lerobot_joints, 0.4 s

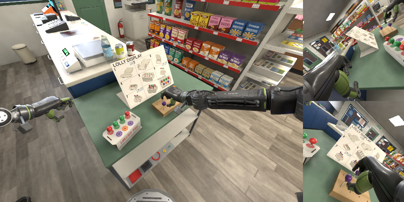R joints 94 38 -121 98 5 -17 93, 571 -64 896, 30 26 -92, 70 59 40, 23, tips 15 21 124, 15 73 125, 6 43 74, -10 40 66, -22 39 60. L joints -20 68 21 104 98 -40 -34, 458 417 927, 33 -17 -93, -83 42 -37, 28, tips 16 -17 107, 16 -77 108, 6 -44 74, -10 -41 66, -22 -39 59. Torso joints 411. Base. Camera 103 4 1382, 69 2 -72, 2 -100 0
{"right_j1.pos": 93.5, "right_j2.pos": 38.0, "right_j3.pos": -120.9, "right_j4.pos": 98.1, "right_j5.pos": 5.4, "right_j6.pos": -16.8, "right_j7.pos": 93.2, "right_grip.pos": 24, "right_thumb_x.pos": 15.0, "right_thumb_y.pos": 20.6, "right_thumb_z.pos": 124.4, "right_index_x.pos": 15.3, "right_index_y.pos": 73.3, "right_index_z.pos": 125.3, "right_middle_x.pos": 6.4, "right_middle_y.pos": 43.4, "right_middle_z.pos": 74.3, "right_ring_x.pos": -9.9, "right_ring_y.pos": 40.0, "right_ring_z.pos": 66.0, "right_little_x.pos": -21.7, "right_little_y.pos": 38.8, "right_little_z.pos": 59.8, "left_j1.pos": -20.5, "left_j2.pos": 68.1, "left_j3.pos": 20.6, "left_j4.pos": 104.1, "left_j5.pos": 98.3, "left_j6.pos": -40.1, "left_j7.pos": -33.7, "left_grip.pos": 29, "left_thumb_x.pos": 15.7, "left_thumb_y.pos": -17.0, "left_thumb_z.pos": 106.8, "left_index_x.pos": 16.0, "left_index_y.pos": -76.7, "left_index_z.pos": 107.9, "left_middle_x.pos": 6.2, "left_middle_y.pos": -43.5, "left_middle_z.pos": 74.4, "left_ring_x.pos": -9.9, "left_ring_y.pos": -40.6, "left_ring_z.pos": 66.1, "left_little_x.pos": -21.8, "left_little_y.pos": -39.3, "left_little_z.pos": 59.1, "t1.pos": 411.5, "forward.pos": 0.0, "left.pos": 0.0, "turn_left.pos": 0.0}

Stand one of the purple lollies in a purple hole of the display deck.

{"right_j1.pos": 89.3, "right_j2.pos": 36.6, "right_j3.pos": -118.4, "right_j4.pos": 94.8, "right_j5.pos": 3.3, "right_j6.pos": -16.5, "right_j7.pos": 92.9, "right_grip.pos": 24, "right_thumb_x.pos": 15.2, "right_thumb_y.pos": 20.2, "right_thumb_z.pos": 124.4, "right_index_x.pos": 15.2, "right_index_y.pos": 73.5, "right_index_z.pos": 125.2, "right_middle_x.pos": 6.4, "right_middle_y.pos": 43.4, "right_middle_z.pos": 74.0, "right_ring_x.pos": -9.9, "right_ring_y.pos": 40.0, "right_ring_z.pos": 66.1, "right_little_x.pos": -21.6, "right_little_y.pos": 38.8, "right_little_z.pos": 59.9, "left_j1.pos": -20.6, "left_j2.pos": 68.1, "left_j3.pos": 20.7, "left_j4.pos": 104.2, "left_j5.pos": 98.3, "left_j6.pos": -40.1, "left_j7.pos": -33.7, "left_grip.pos": 29, "left_thumb_x.pos": 15.1, "left_thumb_y.pos": -17.4, "left_thumb_z.pos": 106.8, "left_index_x.pos": 16.3, "left_index_y.pos": -76.2, "left_index_z.pos": 107.4, "left_middle_x.pos": 6.2, "left_middle_y.pos": -43.5, "left_middle_z.pos": 74.5, "left_ring_x.pos": -10.0, "left_ring_y.pos": -41.1, "left_ring_z.pos": 65.5, "left_little_x.pos": -21.6, "left_little_y.pos": -39.5, "left_little_z.pos": 59.3, "t1.pos": 411.5, "forward.pos": 0.0, "left.pos": 0.0, "turn_left.pos": 0.0}
